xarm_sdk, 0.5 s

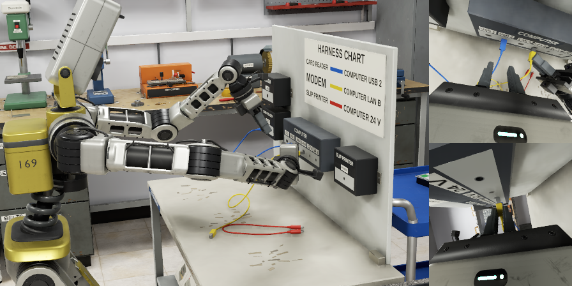R 678 -22 996, 49 87 -1, 0 -1 -100, 12. L 627 85 1058, 50 -3 -87, -2 -100 3, 31. Base. Camera -10 -1727 1514, 25 94 -25, 96 -26 -4
right.set_servo_cartesian([678.0, -21.6, 996.3, -90.4, 0.0, -29.6])
right.set_gripper_position(92)
left.set_servo_cartesian([627.1, 85.1, 1058.4, 177.9, -30.0, 0.1])
left.set_gripper_position(238)
base.move(0.0, 0.0, 0.0)

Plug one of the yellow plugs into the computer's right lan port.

right.set_servo_cartesian([677.1, -22.7, 996.3, -90.0, 0.0, -31.9])
right.set_gripper_position(3)
left.set_servo_cartesian([628.9, 85.6, 1056.9, 177.9, -29.8, 0.1])
base.move(0.4, 0.1, 0.0)
